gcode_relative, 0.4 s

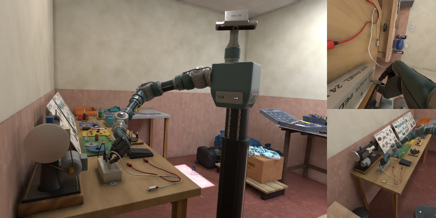R 594 -250 899, 81 7 -59, -6 100 3, 2, tips 16 34 124, 16 59 126, 7 44 66, -10 42 58, -21 41 53. Base. Camera 1064 392 1203, -77 -63 -12, -64 77 4

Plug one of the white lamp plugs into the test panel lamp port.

G91 G1 X-0.6 Y0.0 Z-3.7 A0.5 B0.1 C-0.5 S0.0
M100 (index) 0.6 -1.7 -1.6
